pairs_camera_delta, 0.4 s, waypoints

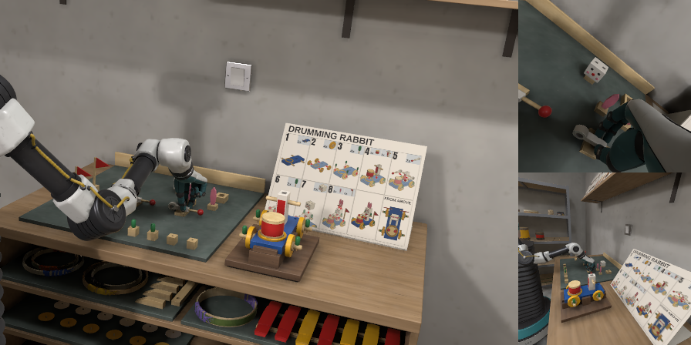R -212 95 1704, -8 93 36, 33 -31 89, 7, tips 15 36 124, 24 57 125, 6 58 125, -10 40 62, -21 40 56. Base. Camera 690, 9 -94 -32

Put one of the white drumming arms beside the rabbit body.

position x=+3 y=-11 z=-6 rotation rx=+0.2 ry=-0.5 rz=-0.2 grip=-7 thumb thumb_x=+2 thumb_y=+17 thumb_z=-6 index index_x=-2 index_y=-8 index_z=-3 middle middle_x=+0 middle_y=-8 middle_z=-4 ring ring_x=+0 ring_y=+0 ring_z=-4 little little_x=+0 little_y=+1 little_z=-3 | base forward=+0 left=+0 turn_left=+0.0
